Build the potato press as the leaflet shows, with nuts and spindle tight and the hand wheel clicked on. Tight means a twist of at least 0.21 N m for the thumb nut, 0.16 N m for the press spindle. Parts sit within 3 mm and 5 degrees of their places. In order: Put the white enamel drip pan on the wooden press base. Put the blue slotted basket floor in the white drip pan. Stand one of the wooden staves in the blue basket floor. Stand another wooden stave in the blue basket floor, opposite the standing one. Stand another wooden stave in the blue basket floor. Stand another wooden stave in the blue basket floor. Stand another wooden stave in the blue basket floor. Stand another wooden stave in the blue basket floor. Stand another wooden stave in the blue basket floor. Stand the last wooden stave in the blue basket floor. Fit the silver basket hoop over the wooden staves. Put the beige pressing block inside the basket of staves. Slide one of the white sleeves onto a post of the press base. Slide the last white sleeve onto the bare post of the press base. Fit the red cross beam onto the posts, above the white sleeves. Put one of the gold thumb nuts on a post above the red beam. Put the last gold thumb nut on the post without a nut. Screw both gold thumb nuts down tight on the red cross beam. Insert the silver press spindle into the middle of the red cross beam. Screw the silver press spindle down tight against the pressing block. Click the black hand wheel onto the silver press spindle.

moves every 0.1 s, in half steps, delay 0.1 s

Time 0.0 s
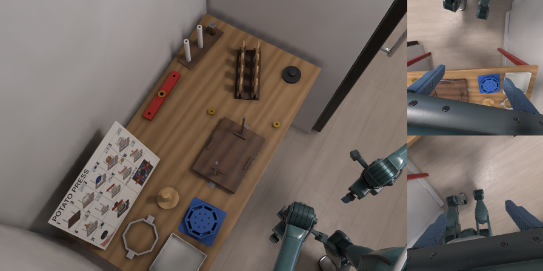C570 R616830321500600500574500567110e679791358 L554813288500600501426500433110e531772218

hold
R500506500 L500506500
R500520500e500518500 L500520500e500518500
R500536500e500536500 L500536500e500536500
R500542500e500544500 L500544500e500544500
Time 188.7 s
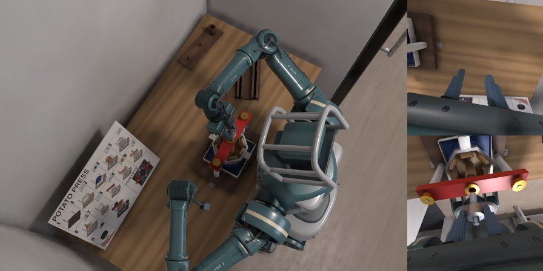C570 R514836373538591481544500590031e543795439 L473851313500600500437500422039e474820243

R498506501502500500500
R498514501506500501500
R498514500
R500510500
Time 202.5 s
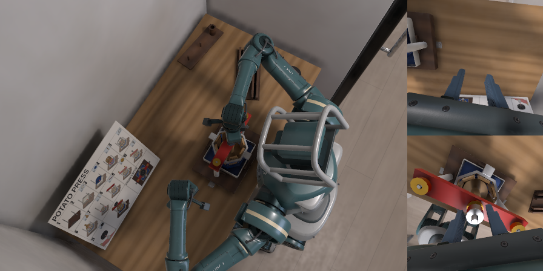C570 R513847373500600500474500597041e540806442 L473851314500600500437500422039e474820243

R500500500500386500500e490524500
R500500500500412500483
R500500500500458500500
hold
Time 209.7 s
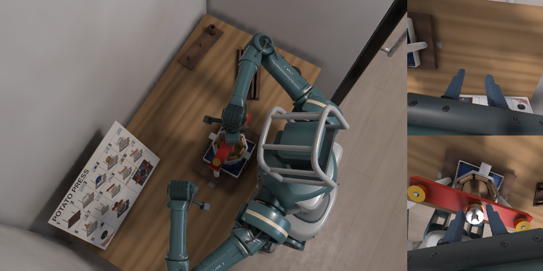C570 R513848373500600501487499599041e540805442 L473851313500600500437500422039e474820243

R500500500500386500500
R500500500500388500500e492518498
R498500500500414500483
R500500500500460500500
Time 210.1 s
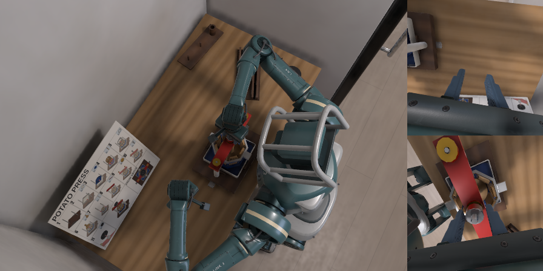C570 R513848373500600500418500557041e539808442 L473851313500600500437500422039e474820242

R500500500500490500500
hold
hold
hold
R498500501502526500490
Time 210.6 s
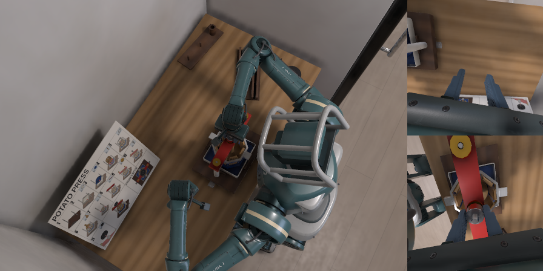C570 R514848373500600500412500548031e538810442 L473851313500600500437500422039e474820243

R498500501502572500500
R500502502500604500500
R500502502500614500500
R500502500500616500500e516464500
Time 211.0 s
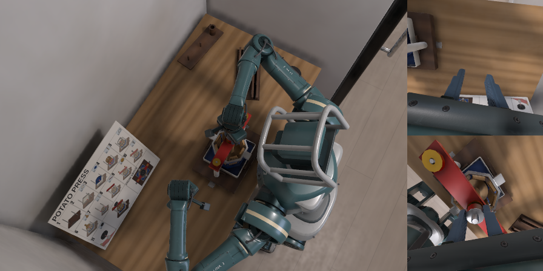C570 R513848373500600500451500587031e539807442 L473851313500600500437500422039e474820243

R500502500500614500500
R500502500500614500500
R500502500500614500500
R500502500500612500500e516464494
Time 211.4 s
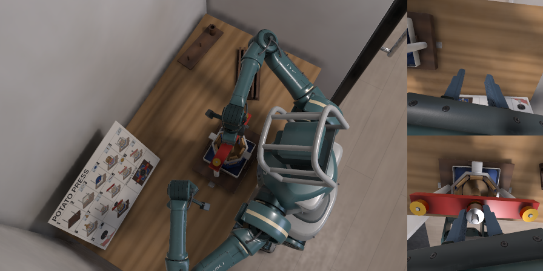C570 R513848373500600500535500594031e543800442 L473851313500600500437500422039e474820243

R500502498500612500500
R500502498500614500500
R500502498500614500500e517464490
R500502498500614500500
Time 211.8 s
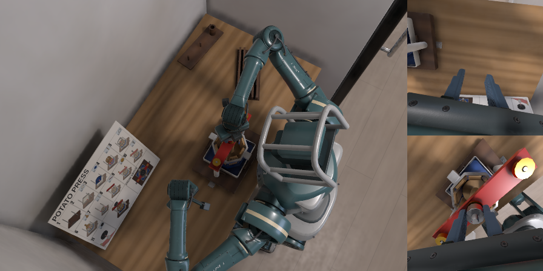C570 R513848373500600501594500535031e546792441 L473851314500600499437500423039e474820243

R500502498498612500500e520462486
R501502496498612500500
R499502496498612500500
R499502496498612500500
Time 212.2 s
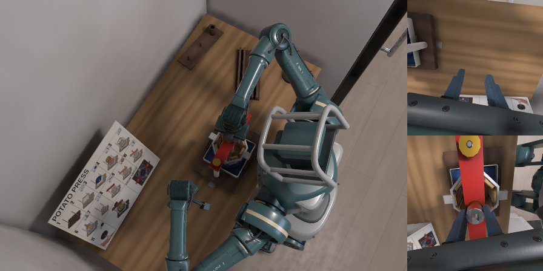C570 R513848373500600501588501452031e551784438 L473851314500600499437500422039e474820243

R499504496498614500500e522462477
R499504496498614500500
R499504496498614500500
R499504496498612500500
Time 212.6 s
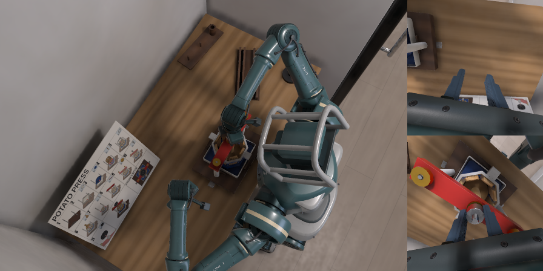C570 R513848373500600501520501402031e555776433 L473851314500600499437500422039e474820243

R499504496498612500500e523460464
R499504494498612500500
R499504494500612500500
R499506494498614500500
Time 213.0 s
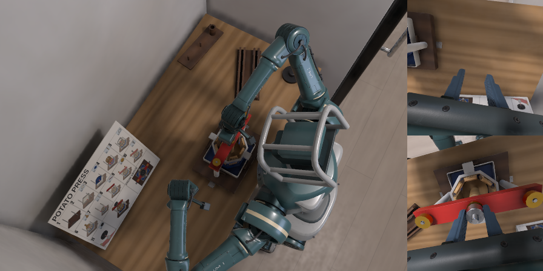C570 R513848374500600501440500420031e561767426 L473851314500600499437500422039e474820243

R499506494498612500500
R499506494500612500500e510484476
R499506494500612500500e504492484
R501506494498612500500
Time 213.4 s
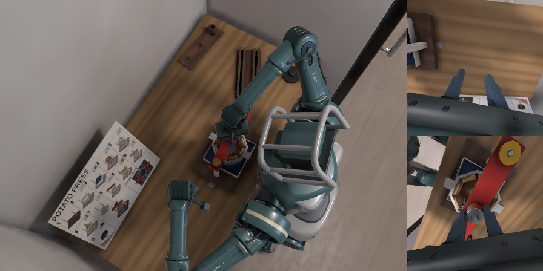C570 R513848374499600501400500493031e565761418 L473851314500600499437500422039e474820243

R501506494498612500500
R501506494498588500500
R501506494498542500500
hold
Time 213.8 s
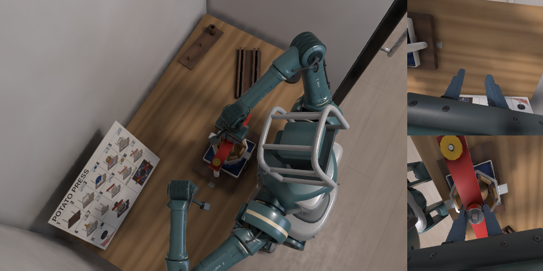C570 R513848374499600501420499560031e569756409 L473851314500600499437500422039e474820243

hold
R501506494498498500510
hold
hold
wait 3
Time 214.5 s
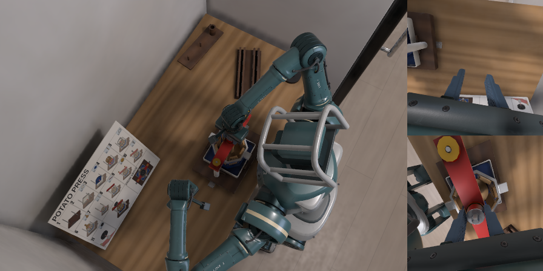C570 R513849373499600500421499561038e569756408 L473851314500600500437500422039e474820243

R500500498500492500500
R500500500500452500500
R500500500500408500500
R500500502500388500500
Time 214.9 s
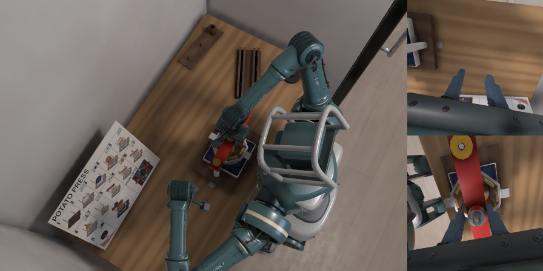C570 R513849373500600500408500540041e568757411 L473851313500600500437500422039e474820243

R500498502500384502500
R500498500500386502500
R500500500500386500500
R500500500500386500500
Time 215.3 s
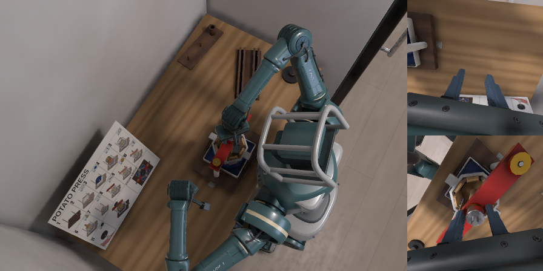C570 R513849373499600500411499455041e562765423 L473851313500600500437500422039e474820243

R500500502500386500500e477538536
R500500502500386500500
R500500500500388500500
R500500500500388500500e477538525
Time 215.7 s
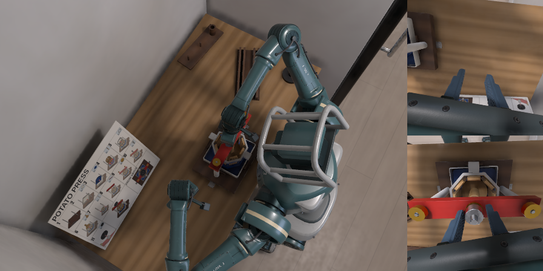C570 R513849373500600500476500403041e556774432 L473851313500600500437500422039e474820243

R500500500500386500500
R500500502500384500500
R500500502500386500500e481536520
R500500500500386500500
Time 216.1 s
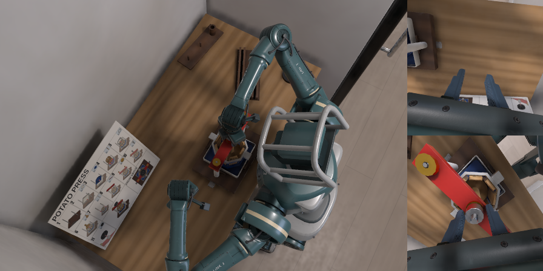C570 R513849373500600500559500419041e551783437 L473851313500600500437500422039e474820243

R500500500500386500500e482534514
R500502500500386500500
R500500500500386500500
R500500500500386500500e485532509
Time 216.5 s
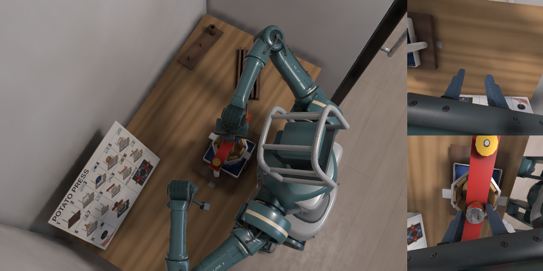C570 R513849373500600501600500493041e547791440 L473851313500600500437500422039e474820243

R500500500500384500500
R500500502500386500500
R500502502500386500500e486532505
R500500500500386500500
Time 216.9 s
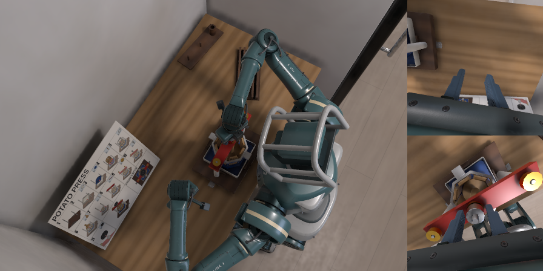C570 R513849373500600500569500572041e543799442 L473851313500600500437500422039e474820243

R500500500500394500483
R500500500500434500500
R500500500
hold
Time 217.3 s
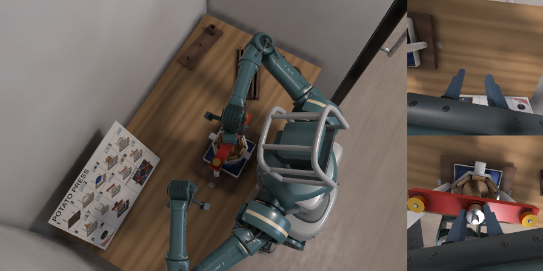C570 R513849373500600500515500599031e540805443 L473851313500600500437500422039e474820243

R500500500502508500500 L500500500
R500500500502548500500e509476498
R500500500500592500490
R500502500500612500500
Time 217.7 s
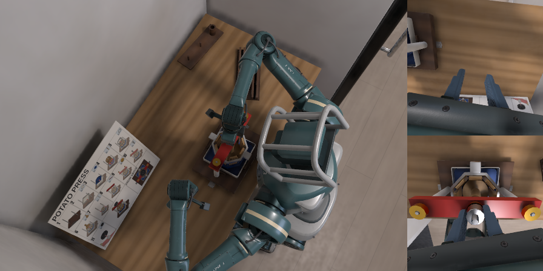C570 R513849373500600500539500592031e541803442 L473851314500600500437500422039e474820243

R500502498500614500500
R500502498500614500500e515466496
R500502498500614500500
R500502498500614500500
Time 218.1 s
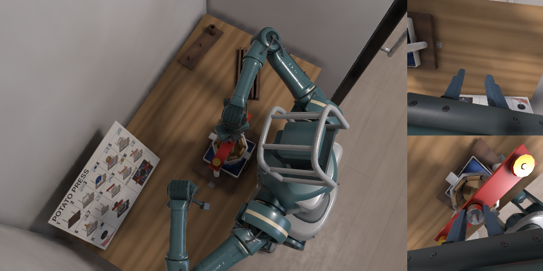C570 R513849373499600500595500530031e544796442 L473851314500600499437500422039e474820243

R499502496498614500500e517464490
R499502496498614500500
R499502496498614500500
R499502496498616500500e518462484
